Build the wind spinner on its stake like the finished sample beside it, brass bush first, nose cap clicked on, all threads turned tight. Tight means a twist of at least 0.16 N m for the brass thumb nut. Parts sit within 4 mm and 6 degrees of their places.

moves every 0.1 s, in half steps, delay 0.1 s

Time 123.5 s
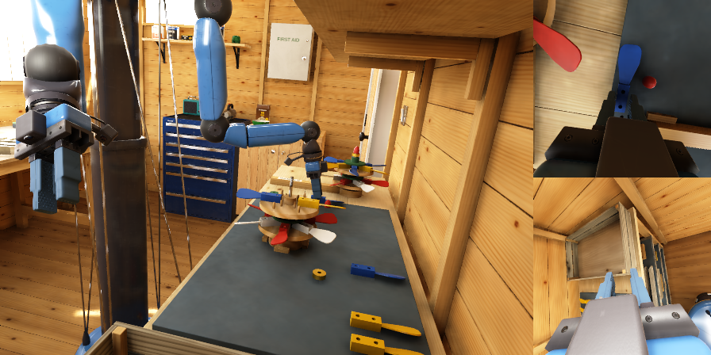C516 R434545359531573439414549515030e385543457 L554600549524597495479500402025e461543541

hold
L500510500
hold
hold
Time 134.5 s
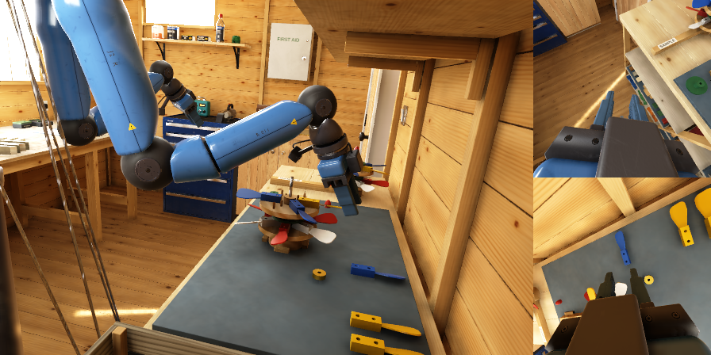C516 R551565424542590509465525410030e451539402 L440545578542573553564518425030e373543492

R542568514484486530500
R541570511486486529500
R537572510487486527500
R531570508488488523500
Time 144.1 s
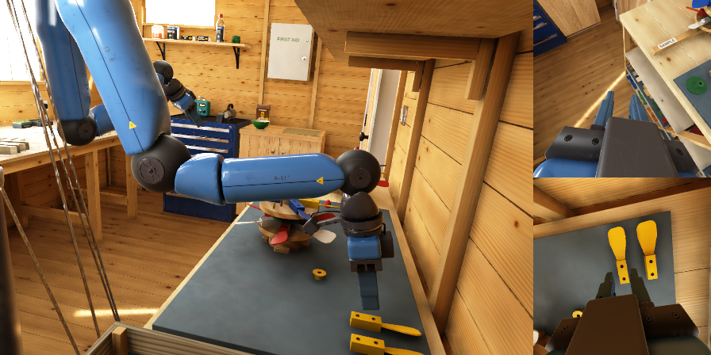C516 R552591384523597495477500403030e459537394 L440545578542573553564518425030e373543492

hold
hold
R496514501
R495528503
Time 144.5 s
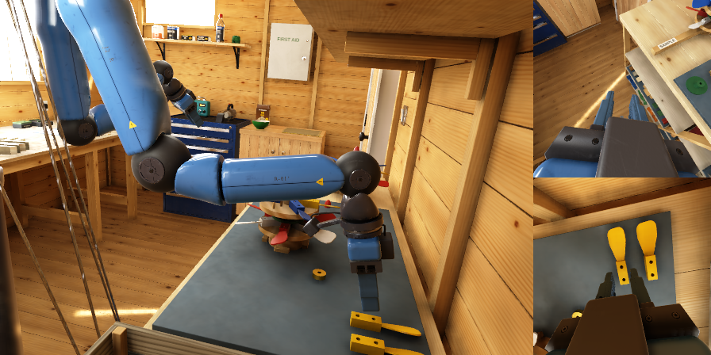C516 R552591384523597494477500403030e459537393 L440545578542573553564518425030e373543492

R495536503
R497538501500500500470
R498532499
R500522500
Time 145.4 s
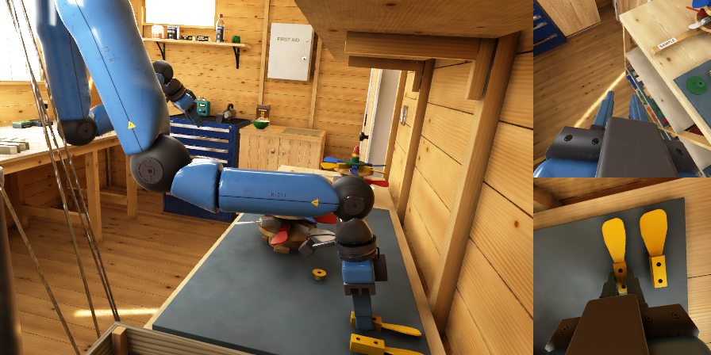C516 R551602384523597494477500403019e458537394 L440545578542573553564518425030e373543492

hold
R500480500
R499460502500498500500
R497448516500490500500
R494444532501482498500
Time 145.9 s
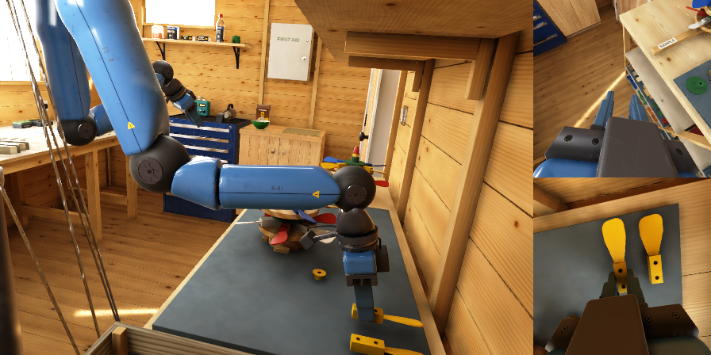C516 R551596384523597495478500402019e458537394 L440545578542573553564518425030e373543492

R493448548501472498500
R492458556501466498500
R491464560503462499500
R488466561502462501500
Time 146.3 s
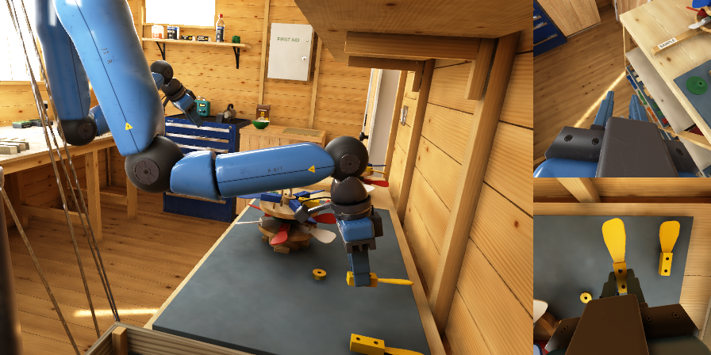C516 R549585395526597500501500400019e455538396 L440545578542573553564518425030e373543492

R488466561502464501500
R488466561503464499500
R488464561503462499500
R488464563503462499500
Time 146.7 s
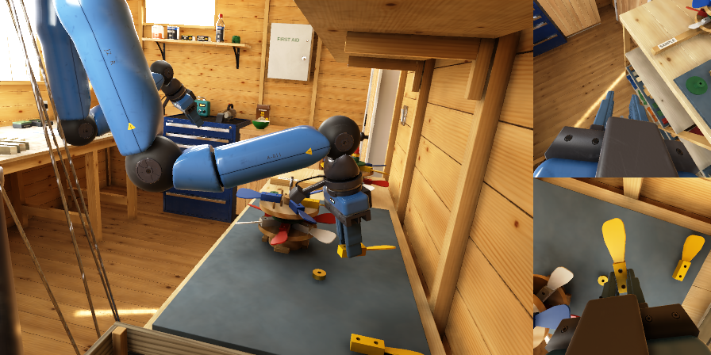C516 R547578409525596509529502404019e454539398 L440545578542573553564518425030e373543492

R488466563501464498500
R488468563501464498500
R488470563503464499500
R486472563503462499500
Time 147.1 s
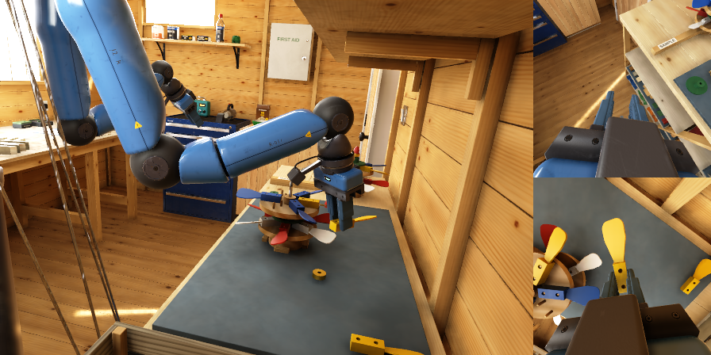C516 R544570423522596516555501416019e455538401 L440545578542573553564518425030e373543492

R484474562501462498500
R483478564501464498500
R481482565500464500500
R479484565500462500500
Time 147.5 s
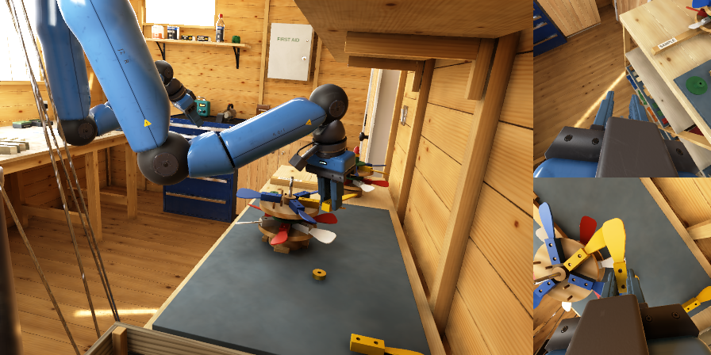C516 R540565437518596523576501435019e457537404 L440545578542573553564518425030e373543492

R479486565500462500500
R479488565500464500500
R478490566500464500500
R479490569500464500500
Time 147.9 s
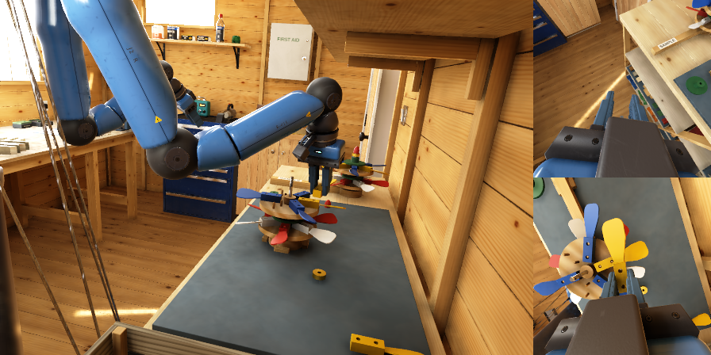C516 R535562452511596526591501459019e460536409 L440545578542573553564518425030e373543492

R477490568500464500500
R476492566500462500500
R470496558498462499500
R467498548498464499500
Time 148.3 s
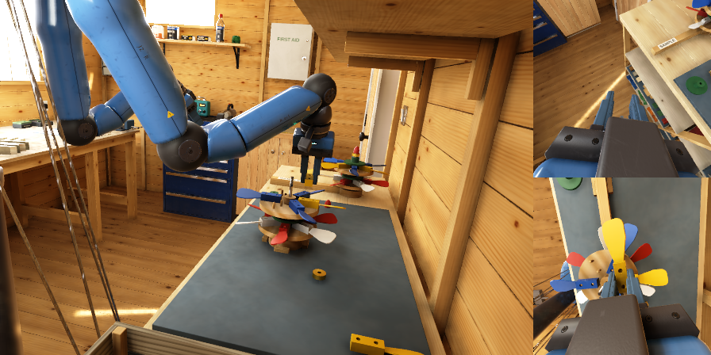C516 R530561467503596528599500487019e463533415 L440545578542573553564518425030e373543492

R462500534498464499500
R458504520496464499500
R458508507496466499500
R462514500497470501500
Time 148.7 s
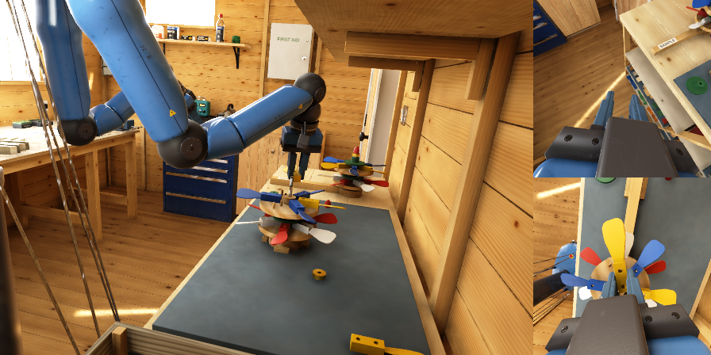C516 R522561473497597525599499515019e461533418 L440545578542573553564518425030e373543492

R473520498497480501500
R484522497498490499500
R492516497500496500500
R498504499500498500500
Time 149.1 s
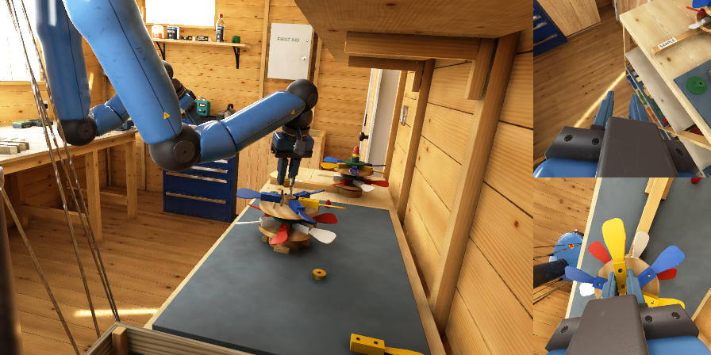C516 R517566473493597523596500528019e458535417 L440545578542573553564518425030e373543492

hold
hold
R500514500
R499526497502500501500
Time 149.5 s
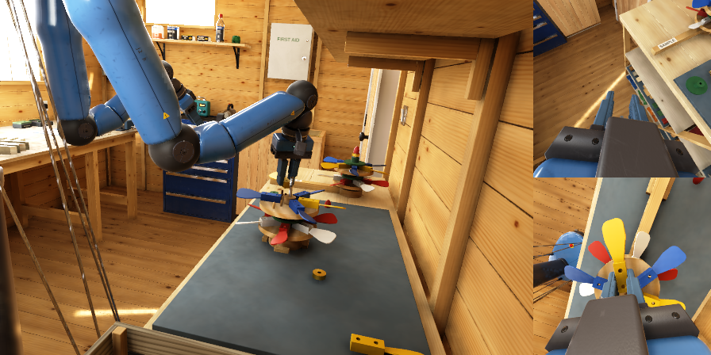C516 R517566473493597523596500528019e458535417 L440545578542573553564518425030e373543492

R499528497
R500524500
R500520500
R498516499500500500511
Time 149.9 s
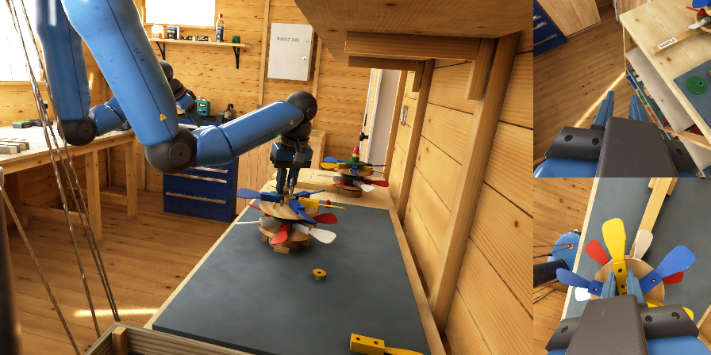C516 R517572473493597524596500528019e457536416 L440545578542573553564518425030e373543492

R500510500
hold
hold
hold
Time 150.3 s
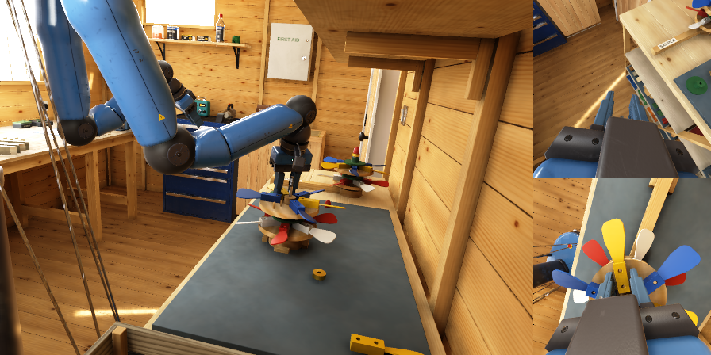C516 R516574473493597524596500528030e456536416 L440545578542573553564518425030e373543492

hold
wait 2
R500480500
R502462501500502500500
R516456501499512504500
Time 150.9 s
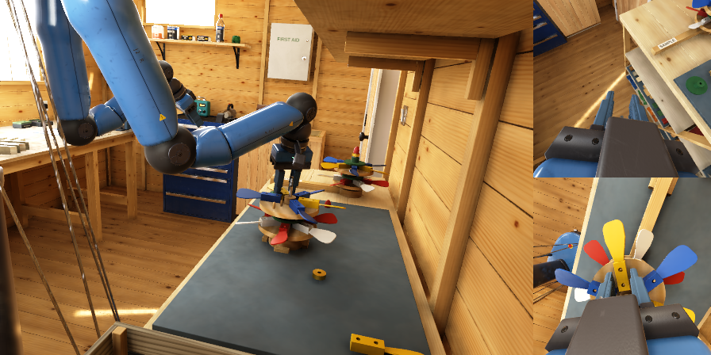C516 R517571473493597524596500528030e456536416 L440545578542573553564518425030e373543492

R534460501496522507500
R546468496493530508500
R550480489492534510500
R547490478492534510500
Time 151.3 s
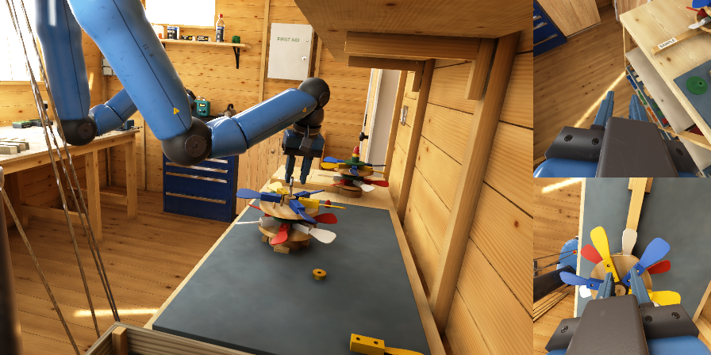C516 R524563472492597521599506510030e463532419 L440545578542573553564518425030e373543492

R541496465493536508500
R535502451494536506500
R530508440492536506500
R526514433492536506500
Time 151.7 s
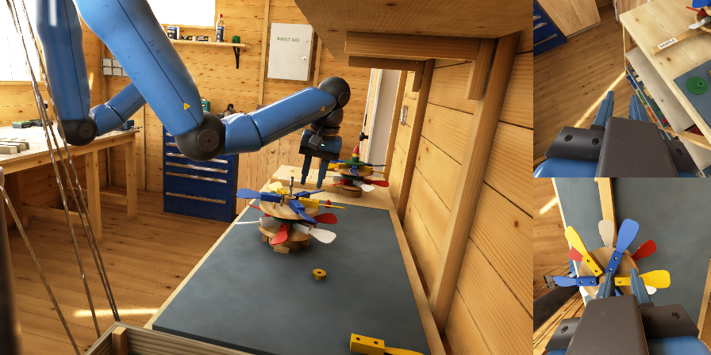C516 R533563464491598519598512483030e470529419 L440545578542573553564518425030e373543492

R523516430494536506500
R522518427494536506500
R522518427492536506500
R520516427492536506500
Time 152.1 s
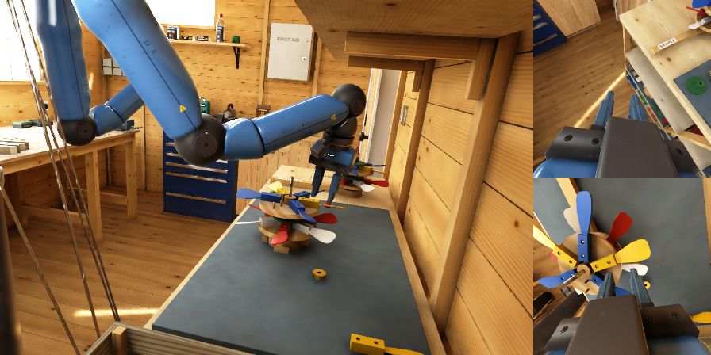C516 R539567448491598516588515455030e471530413 L440545578542573553564518425030e373543492

R520516427492534506500
R518516426491534508500
R516516425491536508500
R512518424491536508500
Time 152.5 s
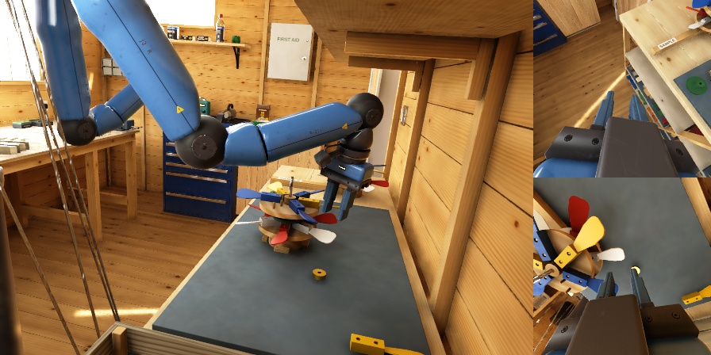C516 R543571431489599512572516432030e473530407 L440545578542573553564518425030e373543492

R511518423491536508500
R508518425491534508500
R506518424492534506500
R504518423491536508500
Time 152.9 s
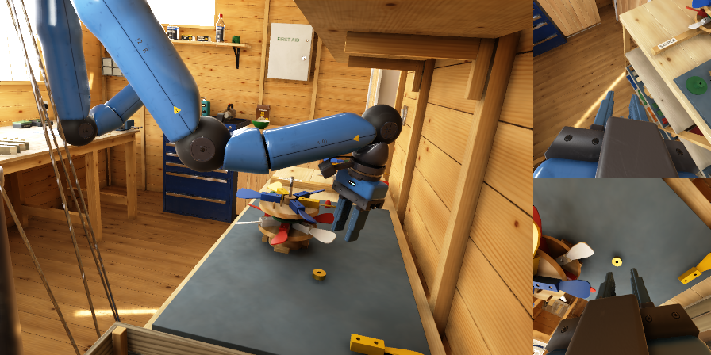C516 R545575415486599509550515415030e474529402 L440545578542573553564518425030e373543492

R504520423491536508500
R505522422491534508500
R505522422491534508500
R506522424489536507500
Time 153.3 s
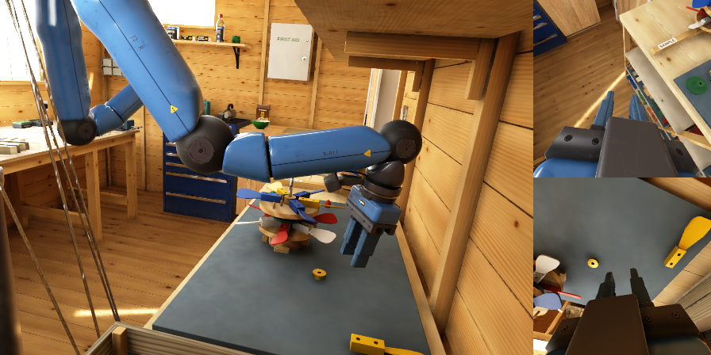C516 R546580397483598507524511404030e476528396 L440545578542573553564518425030e373543492

R506522424489536507500
R505520426492536506500
R507520427492534506500
R505520432492532506500
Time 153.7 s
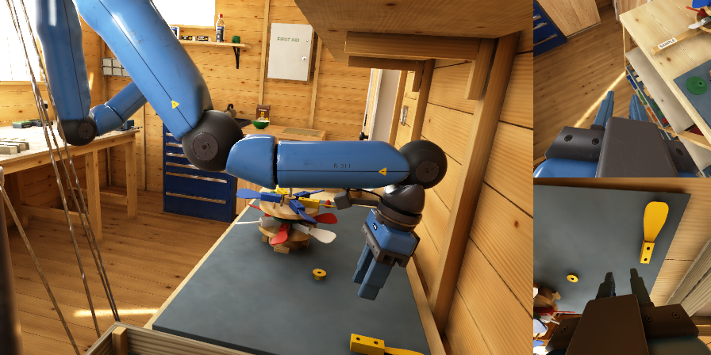C516 R547585381479598506496505400030e480525389 L440545578542573553564518425030e373543492

R505522441494528506500
R501524458494520504500
R501522477496510501500
R501514490498504499500
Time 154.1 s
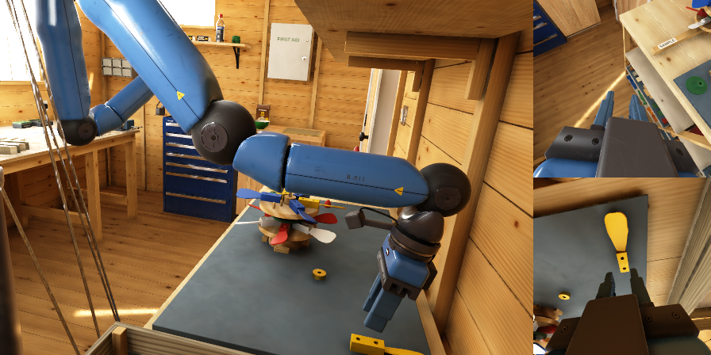C516 R548590370476597506478500403030e485521383 L440545578542573553564518425030e373543492

hold
hold
R497500501
hold
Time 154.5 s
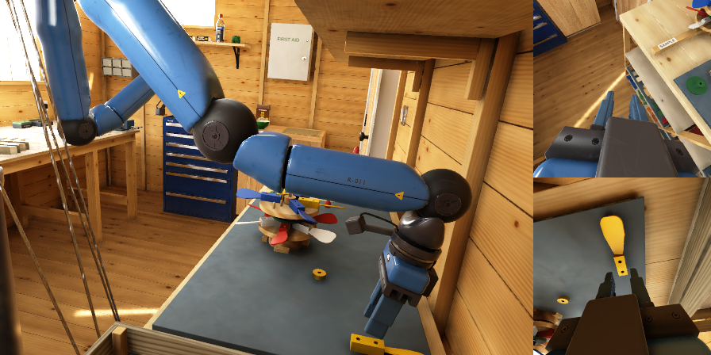C516 R548591369476597505477500403030e486520383 L440545578542573553564518425030e373543492

R500502500
R497514501
R495526503
R495536503
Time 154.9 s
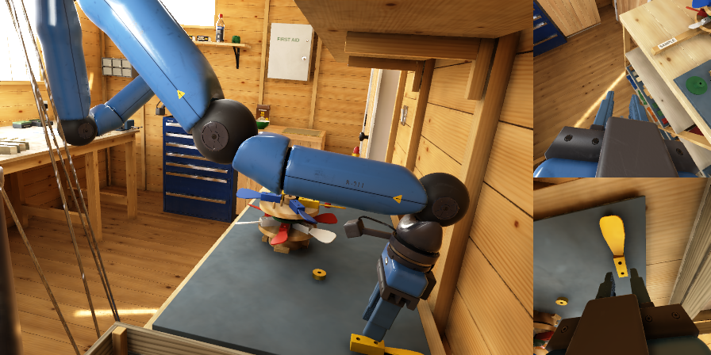C516 R548593369476597505477500403030e485520383 L440545578542573553564518425030e373543492

R499538502500500500470
R500530500
R500520500
R500510500
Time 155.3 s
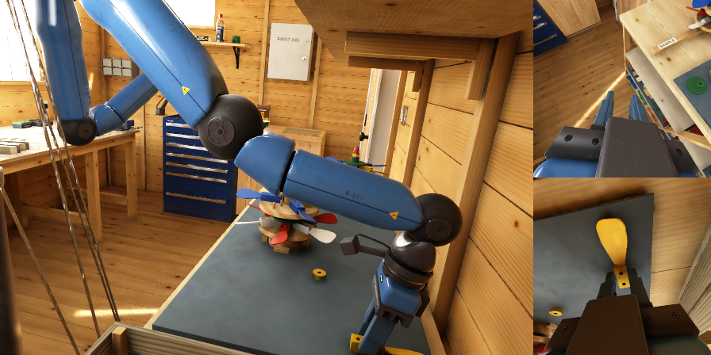C516 R548601369476597506477500403021e487518383 L440545578542573553564518425030e373543492

R500508500
hold
hold
R500488500
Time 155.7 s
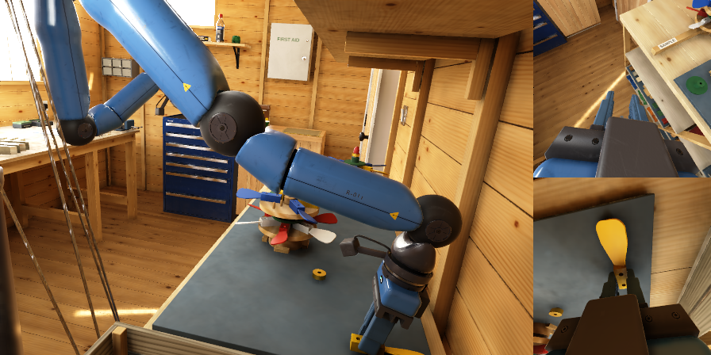C516 R548601369476597506477500403019e489517382 L439545578542573553564517425030e373543492

R499470502
R498452514501510498500
R495444528503520499500
R491452541503528499500
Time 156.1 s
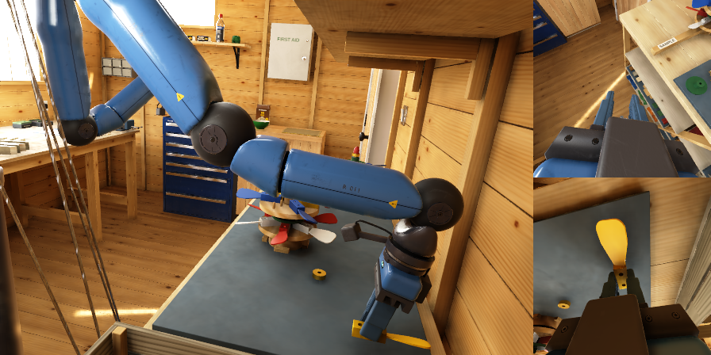C516 R548593371478597507472500404019e484521383 L440545578542573553564518425030e373543492

R489464551503534499500
R488470555502536501500
R490472556502538501500
R493472554501538498500
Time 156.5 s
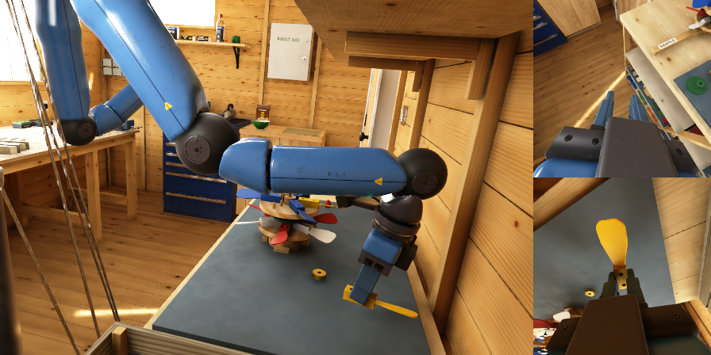C516 R545585382481597513448502414019e478526387 L440545578542573553564518425030e373543492

R491472554501538498500
R491472554503538499500
R491472554503536497500
R491470552503536497500
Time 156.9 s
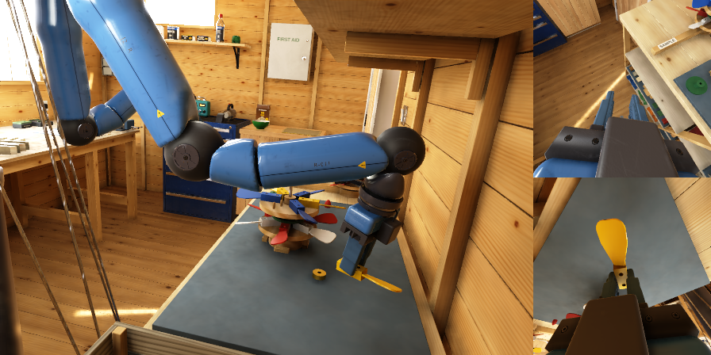C516 R544579394488597519426503433019e473530391 L440545578542573553564518425030e373543492

R493470553503538499500
R493472553503538499500
R491474552503536499500
R489474551502536501500
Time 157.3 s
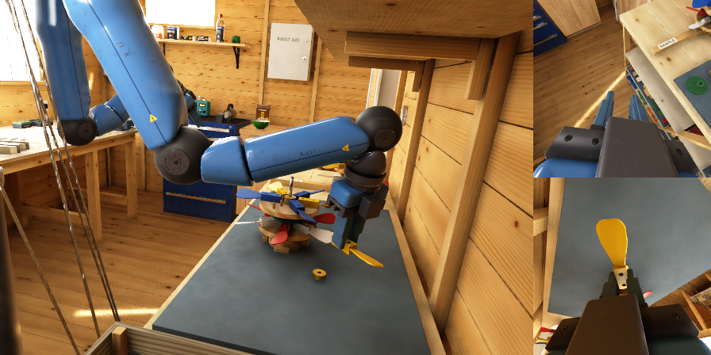C516 R542573406495597523410506457019e467533395 L440545578542573553564518425030e373543492

R489474551502538501500
R488476551503538499500
R488476551503538499500
R483480551502536501500
